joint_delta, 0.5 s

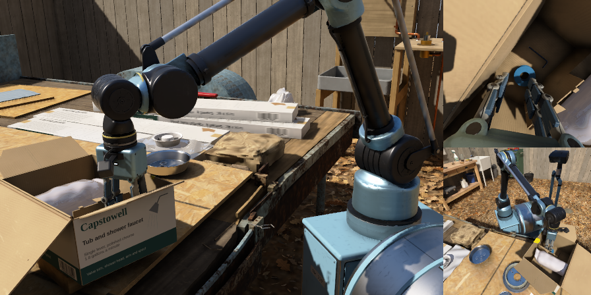R joints -102 27 116 -1 90 139, 111 711 149, 0 0 -100, 61 79 0, 45. Camera -749 750 594, 91 -25 -33, -28 -96 -2

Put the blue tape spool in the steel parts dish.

R501515497501501072511
